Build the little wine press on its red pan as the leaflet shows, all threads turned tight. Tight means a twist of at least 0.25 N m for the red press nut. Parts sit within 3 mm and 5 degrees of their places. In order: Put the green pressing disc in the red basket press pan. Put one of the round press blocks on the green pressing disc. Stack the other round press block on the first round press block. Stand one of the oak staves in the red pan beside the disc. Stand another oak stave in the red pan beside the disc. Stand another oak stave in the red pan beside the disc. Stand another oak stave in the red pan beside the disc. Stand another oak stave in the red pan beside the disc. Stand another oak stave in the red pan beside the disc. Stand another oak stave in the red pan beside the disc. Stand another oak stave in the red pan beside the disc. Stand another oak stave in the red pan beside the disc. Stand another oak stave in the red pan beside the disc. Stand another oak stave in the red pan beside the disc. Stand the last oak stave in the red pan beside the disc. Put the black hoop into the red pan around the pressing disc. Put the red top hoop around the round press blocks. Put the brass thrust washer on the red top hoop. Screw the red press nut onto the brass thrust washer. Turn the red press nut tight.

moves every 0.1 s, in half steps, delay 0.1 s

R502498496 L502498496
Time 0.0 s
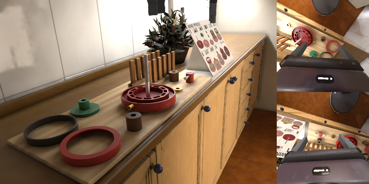C520 R573521491500600500476500403110e645431479 L511507399500600500476500403110e526433326

R502504496 L502504496
R503518498e495518504 L503518498e499520506
R502534499e495536504 L503536498e501536504
R500542497e495544504 L500544497e500546503
R500544497e495544504 L500544497e498546504
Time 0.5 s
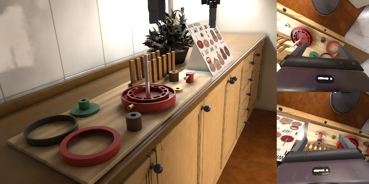C520 R573527491500600500476500403110e645435479 L511512399500600500476500403110e525437326

R502540496e497542502 L502540496e500542503
R503526498e499536498 L502526496e504534505
R503508498 L502508496
hold
hold
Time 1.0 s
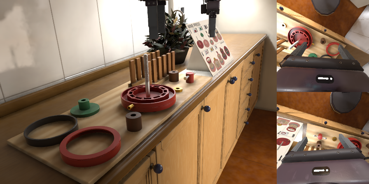C520 R573534491500600500476500403110e645445479 L511520399500600500476500403110e526446326

L503502498
hold
hold
hold
R501500494498498501500
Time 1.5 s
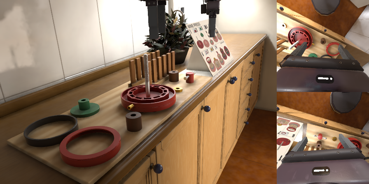C520 R573534491500600500476500403110e645445479 L511520399500600500476500403110e526446326

R500502493495494504500e504514509
R497506492493492508500
R494508492492488509500e509530518
R492510489489486508500e508538524
R488512487488482511500e508542524
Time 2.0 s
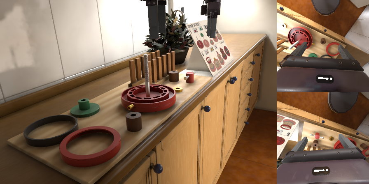C520 R571536489495600493484493402110e647449481 L511520399500600500476500403110e526446326

R484514485487478512500e508546524
R479514478484476515500e503552528
R475516474483472518500e499560528
R470516470484466519500e494562529
R464516465486462521500e486564531
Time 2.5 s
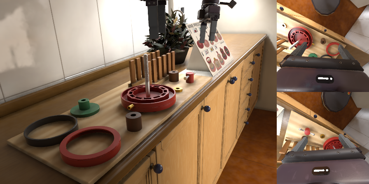C520 R564541484484595474513476404110e649466489 L511520399500600500476500403110e526446326

R457512460487460522500e477568532
R454512452488454524500e468564531
R450508447489450526500e457560530
R448504444490448527500e452556529
R447500442494446529500e444548525
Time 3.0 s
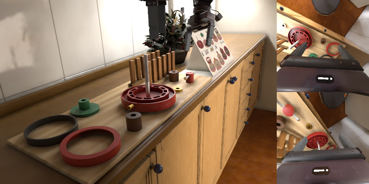C520 R551544471478587455559475423110e641482496 L511520399500600500476500403110e526446326

R448496441499442528500e432536523
R451492442502440529500
R453492440503438528500
R455490444508436527500e417512512
R459490448512436529500e416488505 Le501500504
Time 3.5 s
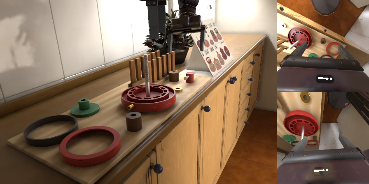C520 R538543457485582445593494464110e625489501 L511520399500600500476500403110e526446326

R462490453514434529500e420474500
R467492460518434527500e418468494
R472494469521436524500e426458491
R474496479524438522500e432448486
R478494491527440520500e438444481
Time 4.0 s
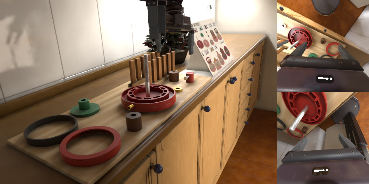C520 R528542447496588454595518527110e604482501 L511520399500600500476500403110e526446326

R481494502528444517500e445442476
R484492509526448515500e455442474
R485488516526454511500e464442472
R485486524524460509500e470444470
R488484527524464509500e478448471
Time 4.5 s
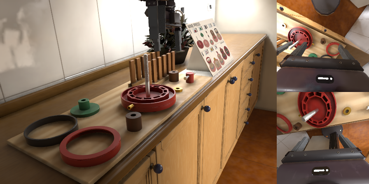C520 R522540450501597477567517573110e591466494 L511520399500600500476500403110e526446326

R489482526523468508500e481454472
R492482526521474504500e482460473
R494482525517480502500e486466475
R494484519514484502500e490472480
R497488512511488502500e491480484
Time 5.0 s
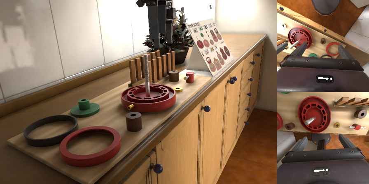C520 R519535458500600496545504589110e588454488 L511520399500600500476500403110e526446326

R500492507507494500500e492488489
R501496502503498500500e492496493
R502498499
hold
hold
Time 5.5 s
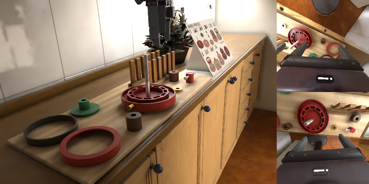C520 R519534460500600500541500591110e587451486 L511520399500600500476500403110e526446326

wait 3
R504496495
hold
R504498495
hold
hold
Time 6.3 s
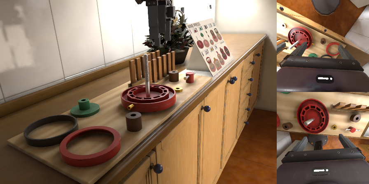C520 R519534459500600500541500591110e588451486 L511520399500600500476500403110e526446326

B501500499
B506500491
B514499475
B524498458
B532497446
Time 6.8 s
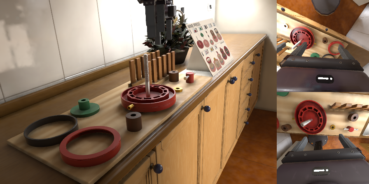C520 R521533464500600500545500589110e589451487 L509519405500600500471500404110e522446330

B537497438
B538497436
B536497439
B531497447
B523498460
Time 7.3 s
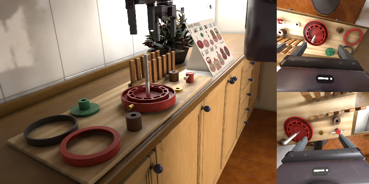C520 R526534493500600500565500576110e599451498 L501520438500600499449500414110e498446360

B513499477
hold
hold
hold
hold
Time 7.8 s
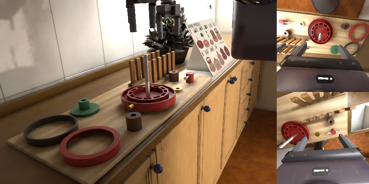C520 R530534499500600500569500572110e603451501 L502520445500600500445500417110e491446371

hold
hold
hold
hold
hold
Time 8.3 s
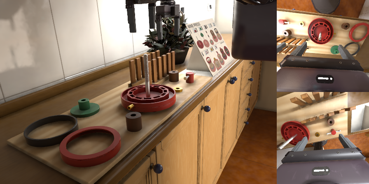C520 R529534500500600500569500572110e603451501 L502520446500600500444500417110e491446372

L494510491498516496460e509492504
L484524492493534493460e522480507
R500500500 L471538490489554491460e534472520
L459548485484570487500e538482537
L452554482480580487500e539502557
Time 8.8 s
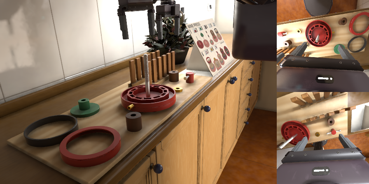C520 R529534499500600500569500572110e603451501 L497526444505600492421499438105e496442373

L448558480478584490470e541518573
L448558480477586495500
L446556481477586499500e544534575
L443556481476586503500e532544564
L442558483477586506500e515552550
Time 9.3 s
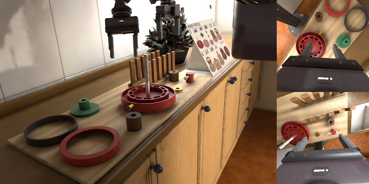C520 R529534499500600500569500572110e603451501 L482543440495595468401499514068e507445391

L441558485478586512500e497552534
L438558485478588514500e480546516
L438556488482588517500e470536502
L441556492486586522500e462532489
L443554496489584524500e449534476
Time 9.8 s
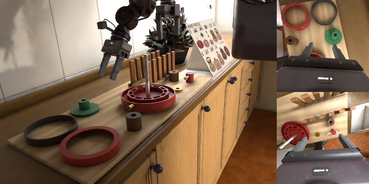C520 R529534499500600500569500572110e603451501 L464559437456584470443500582068e505456397

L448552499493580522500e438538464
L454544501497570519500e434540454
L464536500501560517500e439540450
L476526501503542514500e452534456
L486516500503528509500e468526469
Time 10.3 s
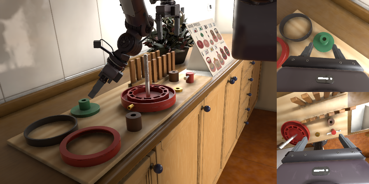C520 R529534499500600500569500572110e603451501 L451572438431572506508500600068e487467385

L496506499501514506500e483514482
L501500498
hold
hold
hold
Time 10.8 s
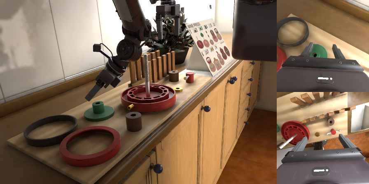C520 R530534499500600500569500572110e603451501 L450573438430570510514500599068e485469382

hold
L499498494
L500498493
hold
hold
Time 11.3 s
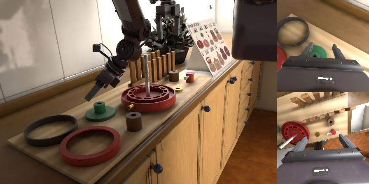C520 R529534499500600500569500572110e603451501 L450573438430570510514500599068e485469382

hold
L512496486500512500500e484498473
L525494473500528500500e468496440
L538492460500542500500e456496404
L549490451501550498500e454500374
L548488453501550498500e464504366
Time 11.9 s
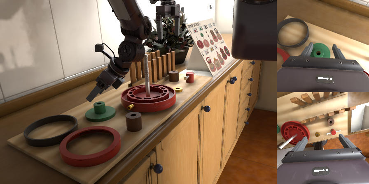C520 R529534500500600500569500572110e603451501 L455572433433571523533500594068e479468370

L543492461502542501500e477510375
L531504475502528501500e488518417
L518516488500516500500e494520455
L507514497
hold
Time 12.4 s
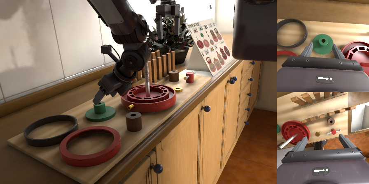C520 R529534499500600500569500572110e603451501 L464572424444570544562499579068e473471343

hold
hold
hold
L502498497
L494508506e497516498
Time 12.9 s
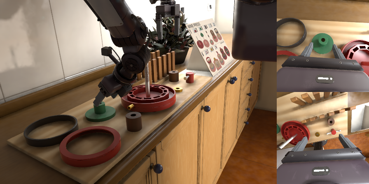C520 R529534499500600500569500572110e603451501 L465573424445570544562500578068e473471342

L479526517e492538497
L470538523e491556496
L469540525e491564496
L475532519500502500463e493552496
L486518510e498530496
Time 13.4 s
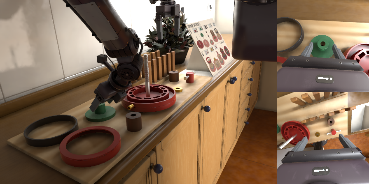C520 R529534499500600500569500572110e603451501 L459580429445571544562500579068e471482341

L496506502502500501500e498516499
hold
hold
hold
hold
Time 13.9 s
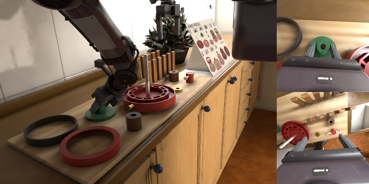C520 R529534499500600500569500572110e603451501 L457583431445570545562500578042e471486340

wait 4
L502498501
hold
hold
hold
L503472499e498508482
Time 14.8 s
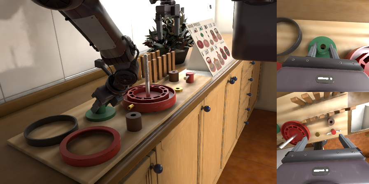C520 R529534499500600500569500572110e603451501 L457583431444570544562500578039e471486341

L506444502e502502472
L517416507
L533398512500500500500
L541390518
L542392520e503454535
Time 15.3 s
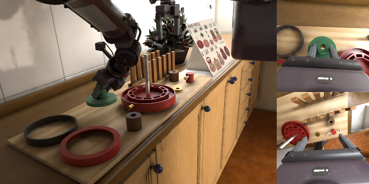C520 R529534499500600500569500572110e603451501 L461564433445571544563499578039e471482338

L542396520e508438539
L546398521e512434544
L557404526500500500500e521422555
L570418532e537404570
L587442539e555398587
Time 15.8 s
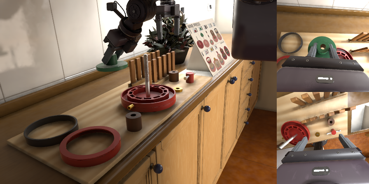C520 R529534499500600500569500572110e603451501 L473540438446571544563499578039e474467348

L596466544e572404598
L592486542500500500500e582416593
L581496537e584434580
L557506523e559468556
L532512509e526496534
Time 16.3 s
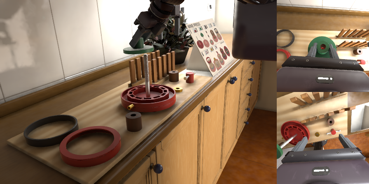C520 R530534500500600500569500572110e603451501 L498532451445571544563500578039e497441375

L512508501e506506516
Le498504506
hold
hold
L504498498
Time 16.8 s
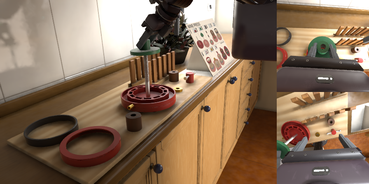C520 R529534499500600500569500572110e603451501 L500534452446571544563499578039e498442377

hold
hold
L502498494
hold
hold
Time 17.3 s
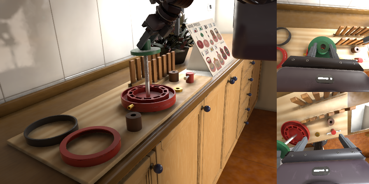C520 R529534499500600500569500572110e603451501 L500534452446571544563499578039e498442377

hold
L501506498
L501518498
L501534498
L501548498
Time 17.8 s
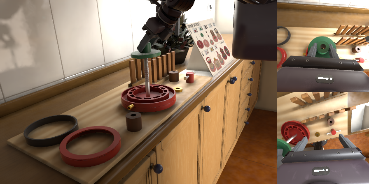C520 R529534499500600500569500572110e603451501 L500537452446571544563499578040e498443378

L502570497
L502586497e501548546
L501596498e503556550
L501594498
L501584498e485576531
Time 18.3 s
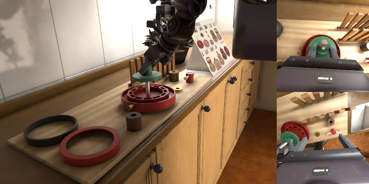C520 R529534499500600500569500572110e603451501 L500560452446571544563499578040e498455390

L502572497e479576517
L502554497e482566509
L501536498500500500519e481550500
L501518498e486530496
L501506498
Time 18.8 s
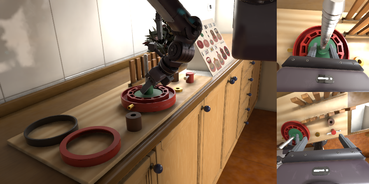C520 R529534499500600500569500572110e603451501 L500577452445571544563499578040e493474395

hold
hold
L501500496
hold
hold
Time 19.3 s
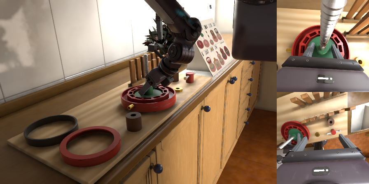C520 R529534499500600500569500572110e603451501 L500577452446571544563499578059e493474395

hold
hold
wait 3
L501496496
hold
hold
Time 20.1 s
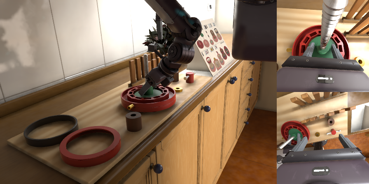C520 R529534499500600500569500572110e603451501 L500577452446571544563499578059e493474394

hold
L515480484
L531458468
L536446445e512452496
L531448420498500496516e523426491
L502478396494500494500e496440466
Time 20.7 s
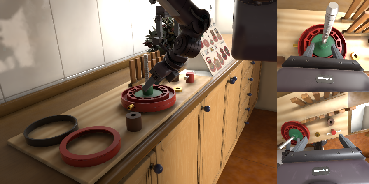C520 R529534499500600500569500572110e603451501 L505570446446571545563499578059e494468394

L471508380493498493500e460470437
L457524376492498490500e439490414
L458524379492500490500e434496394
L463522389491500492500e426512365
L474518409493500493500e439520354
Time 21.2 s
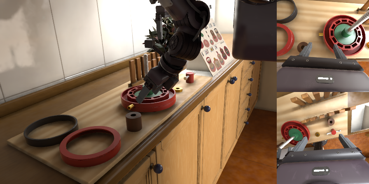C520 R529534499500600500569500572110e603451501 L499570415452578540563499578075e485460376

L492510444497500493500e449552360
L499502473e457588366
L503502488499502497500e470616368
L504504493499502497500e493640369
L489502481497498501500e516632374
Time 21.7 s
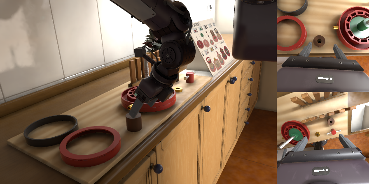C520 R530534499500600500569500572110e603451501 L496573401456582538563498577075e471478338

L482500476498496503500e522572416
L493500486e512518467
L503498499e503500495
Le502498501
hold
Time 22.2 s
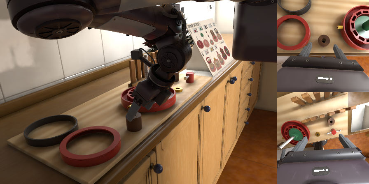C520 R529534499500600500569500572110e603451501 L493574398455582536562500578075e474495320

hold
hold
hold
L504498501
hold
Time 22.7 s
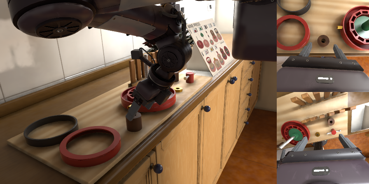C520 R529534499500600500569500572110e603451501 L493574398455582536562499578075e474495321

L504498501
hold
L503498499
L497508505
L487526513
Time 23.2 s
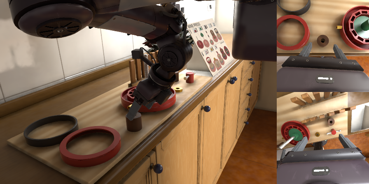C520 R529534499500600500569500572110e603451501 L494574398455582536562499578075e474495321

L479540517
L477542516
L481532514500500500463
L490518508
L497508505
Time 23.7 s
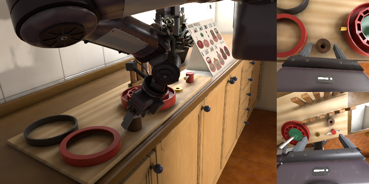C520 R529534499500600500569500572110e603451501 L488584403455582536562500578075e475498319

hold
hold
hold
hold
hold
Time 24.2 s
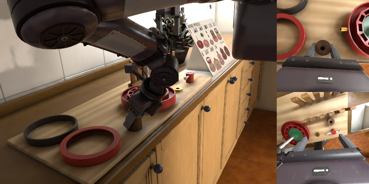C520 R529534499500600500569500572110e603451501 L488584403455582536562500578047e475498318

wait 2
L503472499
L506446506
L511426524
L513412542e471446605
L514406555e480400624
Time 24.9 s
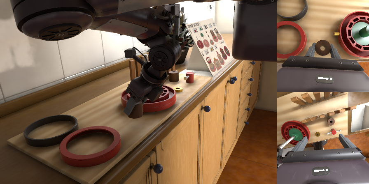C520 R529534499500600500569500572110e603451501 L489572407456582537563499578047e473496324

L515406560e498376612
L517408557e519370587
L520408557e535374564
L520410557e547382548
L518414560e557390538
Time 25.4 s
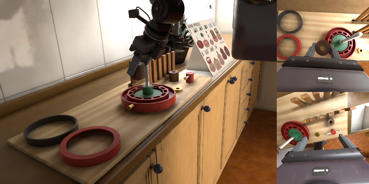C520 R529534499500600500569500572110e603451501 L493547423455582536562500578047e475465351

L521430574e566404546
L525450586e570424561
L524474588e556460568
L521490581e537492568
L516506556
